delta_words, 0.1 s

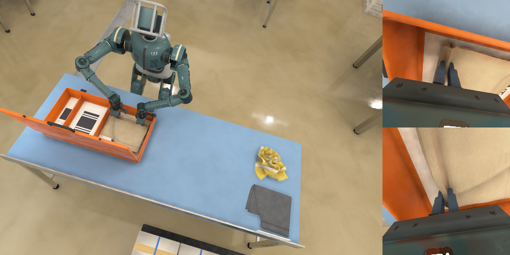R -326 1553 918, 0 100 0, -26 0 -97, 10. L -145 1553 868, -1 100 0, -26 0 -97, 8. Base. Camera 1599, 12 87 48, 99 -14 0

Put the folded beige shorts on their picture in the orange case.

R away 1 open 15 L down 1 away 1 open 15 B500500500
